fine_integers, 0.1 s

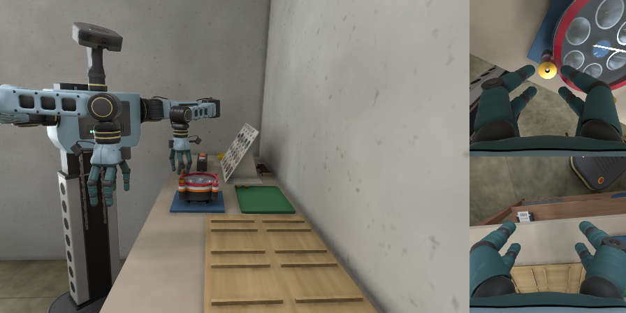R 501 -163 162, 2 0 -100, -66 75 -1, 87, tips 19 -52 131, 19 52 131, -19 52 131, -19 -52 131. L 331 192 123, 1 0 -100, 97 -25 0, 34, tips 18 25 131, 19 -25 131, -19 -25 131, -19 25 131. Base. Camera 1146 -446 422, -62 75 -23, 76 65 5
50096,-16345,16199,-11021,29246,-18,8739,1868,-5196,13113,1857,5162,13129,-1857,5161,13138,-1857,-5183,13144,33134,19216,12323,24822,19219,73,3441,1811,2532,13137,1857,-2529,13064,-1857,-2499,13086,-1857,2495,13079,0,0,0

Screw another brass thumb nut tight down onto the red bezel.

50102,-16322,16220,-11020,29245,-4,8773,1868,-5198,13142,1857,5179,13131,-1857,5190,13140,-1857,-5193,13157,34346,19276,12274,16846,26443,-18,3451,1813,2554,13088,1857,-2538,13058,-1857,-2454,13083,-1857,2448,13076,2,17,2
